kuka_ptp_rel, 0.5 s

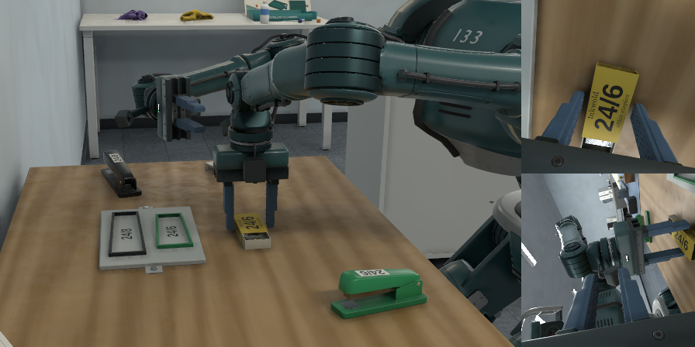R joints 74 49 -85 67 -7 91 -11, 479 -178 159, -33 94 1, 0 1 -100, 24. L joints 99 6 -108 92 -81 72 -7, 412 -44 22, 0 -2 -100, -100 0 0, 54. Torso joints 247. Base. Camera 613 1060 445, -18 -94 -29, -98 19 1

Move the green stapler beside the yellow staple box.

L: PTP_REL {A1 6.55, A2 12.83, A3 5.59, A4 13.50, A5 3.73, A6 7.04, A7 -20.66}
